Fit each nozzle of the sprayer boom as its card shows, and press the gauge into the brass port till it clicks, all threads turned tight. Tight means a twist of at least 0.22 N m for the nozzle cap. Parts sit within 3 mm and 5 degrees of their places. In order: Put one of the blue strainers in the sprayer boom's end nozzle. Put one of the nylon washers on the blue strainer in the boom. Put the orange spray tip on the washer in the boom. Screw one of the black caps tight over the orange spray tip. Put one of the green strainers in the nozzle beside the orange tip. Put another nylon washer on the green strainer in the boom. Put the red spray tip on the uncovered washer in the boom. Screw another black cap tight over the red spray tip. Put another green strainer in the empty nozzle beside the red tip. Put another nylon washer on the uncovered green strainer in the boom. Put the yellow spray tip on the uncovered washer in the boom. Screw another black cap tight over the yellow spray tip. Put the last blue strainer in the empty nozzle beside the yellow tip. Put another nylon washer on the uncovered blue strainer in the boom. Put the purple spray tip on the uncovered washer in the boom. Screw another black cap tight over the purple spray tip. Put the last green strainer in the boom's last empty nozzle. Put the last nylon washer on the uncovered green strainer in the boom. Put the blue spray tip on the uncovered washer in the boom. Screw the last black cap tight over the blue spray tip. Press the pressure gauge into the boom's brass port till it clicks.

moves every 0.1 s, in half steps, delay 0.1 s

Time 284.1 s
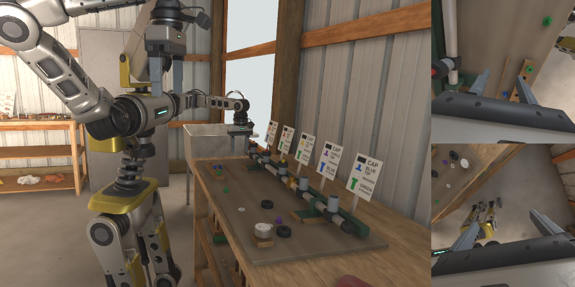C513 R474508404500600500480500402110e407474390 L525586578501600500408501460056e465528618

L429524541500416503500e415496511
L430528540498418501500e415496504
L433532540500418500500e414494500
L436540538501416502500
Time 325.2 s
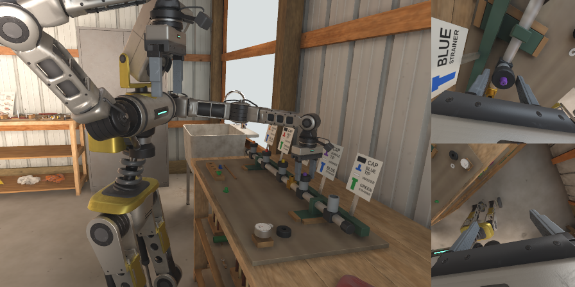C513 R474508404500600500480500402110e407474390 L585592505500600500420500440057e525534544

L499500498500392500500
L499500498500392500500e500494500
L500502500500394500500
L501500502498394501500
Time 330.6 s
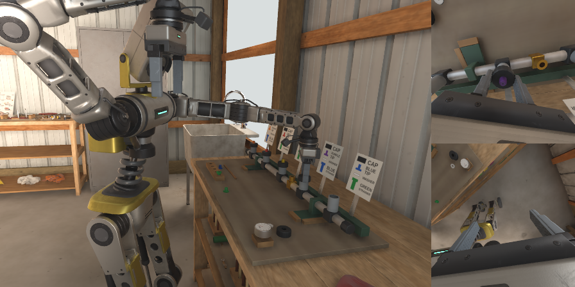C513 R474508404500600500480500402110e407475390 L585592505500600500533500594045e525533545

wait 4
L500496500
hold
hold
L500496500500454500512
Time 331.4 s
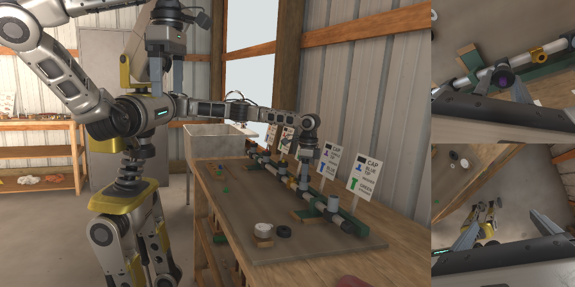C513 R474508404500600500480500402110e407475390 L585592505500600500537500593045e525533545

L500496500500408500500
L498496501500392500500
L498502501501390502500
L500502500501390502500e498496497
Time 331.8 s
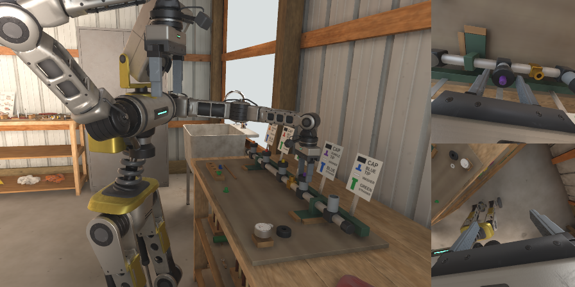C513 R474508404500600500480500402110e407475390 L585591505500600500466500594057e525534545

L500500500500390500500
L500498500500388500500
L500500500500388500500
L499502498500390500500
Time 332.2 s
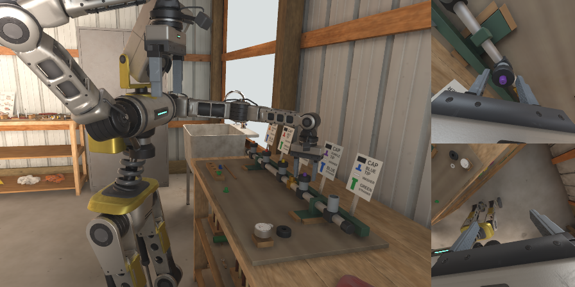C513 R474508404500600500480500402110e407475390 L585591505500600500408500538057e525534544

L499500498500390500500e500496500
L500500500500390500500
L500500500500390500500
L500502500500388500500
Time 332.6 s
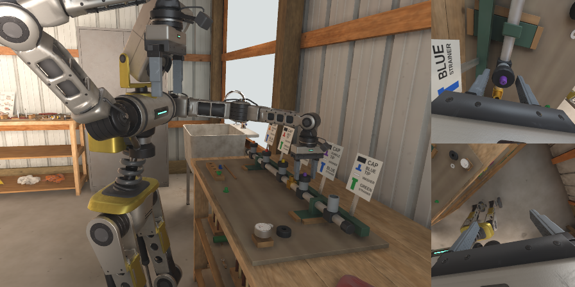C513 R474508404500600500480500402110e407475390 L585591505500600500409500459057e525534544

L500500500500388500500
L500500500500390500500e498496501
L500500500500390500500
L500498500500390500500
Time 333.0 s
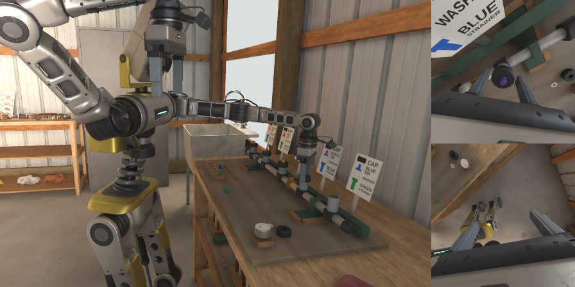C513 R474508404500600500480500402110e407474390 L585591505500600500468500405057e525534544

L500500500498390501500
L500500500500390500500
L500500500500388500500e502496499
L499500498500388500500
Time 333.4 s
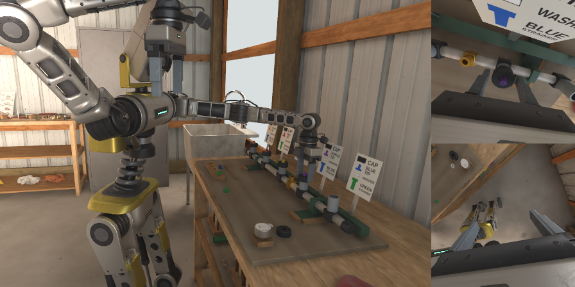C513 R474508404500600500480500402110e407474390 L585591505500600500547500412057e525534544

L500500500500390500500
L500502500500390500500
L500500500500390500500
L500500500500390500500e500494503
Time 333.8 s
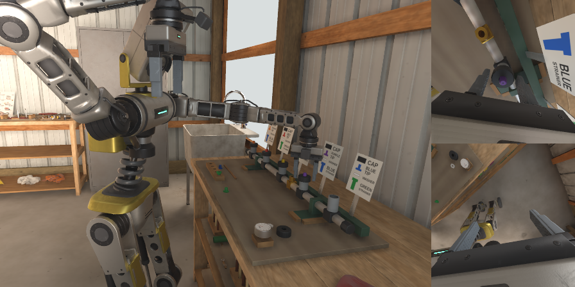C513 R474508404500600500480500402110e407474390 L585591505500600500597500474057e525535544

L500500500500390500500
L500500500500388500500
L500500500500396500500
L500500500500434500500
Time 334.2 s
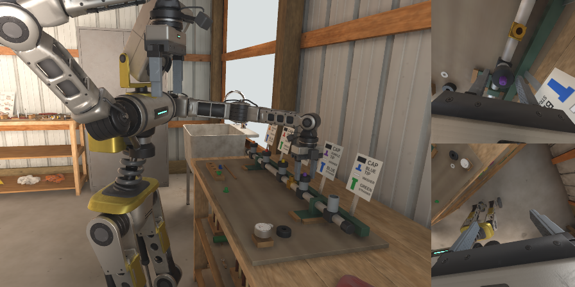C513 R474508404500600500480500402110e407474390 L585591505500600500586500552057e525534544

hold
hold
hold
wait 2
L500502500
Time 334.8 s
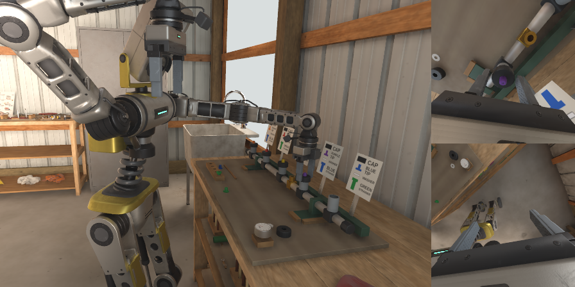C513 R474508404500600500480500402110e407474390 L585591505500600500580500560057e525535544

hold
hold
hold
L500500500500500500481
hold
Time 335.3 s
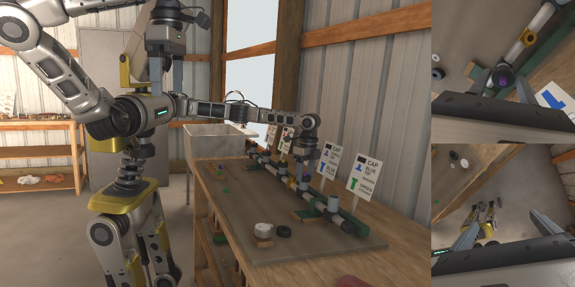C513 R474508404500600500480500402110e407474390 L585592505500600500580500560051e525535544

hold
hold
L500500500500522500500
L500500500500564500490
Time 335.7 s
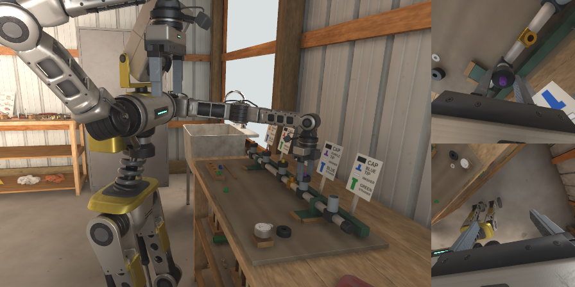C513 R474508404500600500480500402110e407474390 L585592505500600500583500555045e525535544

L500500500500594500500
L500500500500604500500
L500500500500606500500e500494500
L500500500500606500500
